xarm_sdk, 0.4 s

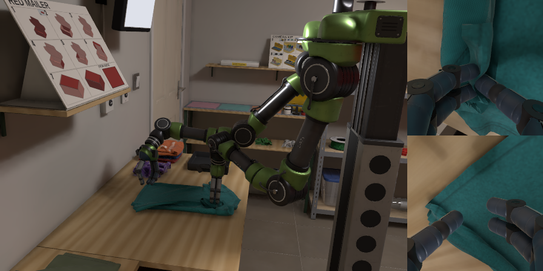R 704 -98 75, 0 28 -96, -52 -82 -24, 24, tips 0 -21 146, 12 20 147, -12 20 147. L 412 -62 42, 0 37 -93, 9 -92 -37, 0, tips 0 8 145, 12 -5 146, -12 -4 146. Base. Camera 261 1293 678, 14 -95 -27, -99 -16 4
right.set_servo_cartesian([703.9, -97.6, 74.6, -165.9, 8.3, -30.0])
right.set_gripper_position(162)
right.move_thumb(0.0, -20.9, 145.6)
right.move_index(11.5, 20.0, 146.8)
right.move_middle(-11.5, 20.3, 146.9)
left.set_servo_cartesian([411.6, -62.3, 41.7, -158.3, -1.8, 4.7])
left.set_gripper_position(0)
left.move_thumb(0.0, 8.3, 145.1)
left.move_index(11.5, -4.6, 146.4)
left.move_middle(-11.5, -3.5, 146.4)
base.move(0.0, 0.0, 0.0)

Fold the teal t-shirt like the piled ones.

right.set_servo_cartesian([701.5, -158.0, 76.4, -173.7, 3.6, -28.7])
right.move_thumb(0.0, -21.3, 146.0)
right.move_index(11.5, 19.9, 146.9)
right.move_middle(-11.5, 20.6, 147.0)
left.set_servo_cartesian([411.6, -64.0, 39.2, -153.6, -2.1, 4.2])
left.set_gripper_position(2)
left.move_thumb(0.0, -12.8, 133.5)
left.move_index(11.5, 11.9, 137.9)
left.move_middle(-11.5, 12.7, 137.9)
base.move(0.0, 0.1, 0.0)
